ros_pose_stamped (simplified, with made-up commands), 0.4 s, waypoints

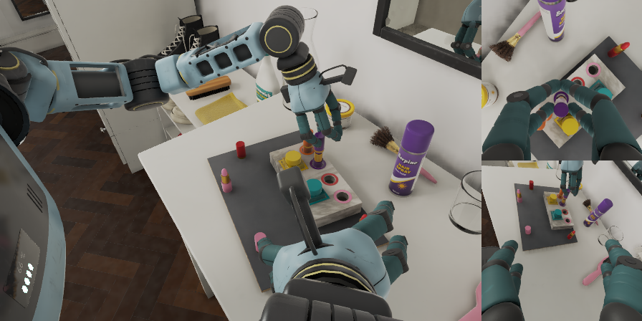R 424 -111 252, 39 64 -66, 92 -23 32, 112, tips 19 -66 131, 19 66 131, -19 66 131, -19 -66 131. L 588 180 124, 31 -26 -91, -66 -75 0, 0, tips 19 5 131, 19 -8 131, -19 -17 131, -19 16 131. Camera 305 -282 572, 16 71 -69, 95 -31 -10
right_pose: {position: {x: 0.4237, y: -0.1106, z: 0.2516}, orientation: {x: -0.680, y: -0.608, z: -0.392, w: 0.118}}
right_gripper: {position: 0.1117}
right_thumb: {thumb_x: 0.0186, thumb_y: -0.0658, thumb_z: 0.1312}
right_index: {index_x: 0.0186, index_y: 0.0657, index_z: 0.1312}
right_middle: {middle_x: -0.0186, middle_y: 0.0657, middle_z: 0.1312}
right_ring: {ring_x: -0.0186, ring_y: -0.0657, ring_z: 0.1312}
left_pose: {position: {x: 0.5879, y: 0.1801, z: 0.1237}, orientation: {x: 0.916, y: -0.345, z: 0.194, w: 0.071}}
left_gripper: {position: 0.0000}
left_thumb: {thumb_x: 0.0186, thumb_y: 0.0048, thumb_z: 0.1306}
left_index: {index_x: 0.0186, index_y: -0.0083, index_z: 0.1307}
left_middle: {middle_x: -0.0186, middle_y: -0.0173, middle_z: 0.1309}
left_ring: {ring_x: -0.0186, ring_y: 0.0159, ring_z: 0.1308}

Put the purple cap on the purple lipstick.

right_pose: {position: {x: 0.4239, y: -0.1106, z: 0.2515}, orientation: {x: -0.680, y: -0.609, z: -0.392, w: 0.118}}
left_pose: {position: {x: 0.5877, y: 0.1803, z: 0.1115}, orientation: {x: 0.917, y: -0.344, z: 0.190, w: 0.074}}
left_thumb: {thumb_x: 0.0186, thumb_y: 0.0021, thumb_z: 0.1294}
left_index: {index_x: 0.0186, index_y: -0.0050, index_z: 0.1295}
left_middle: {middle_x: -0.0186, middle_y: -0.0126, middle_z: 0.1293}
left_ring: {ring_x: -0.0186, ring_y: 0.0118, ring_z: 0.1288}
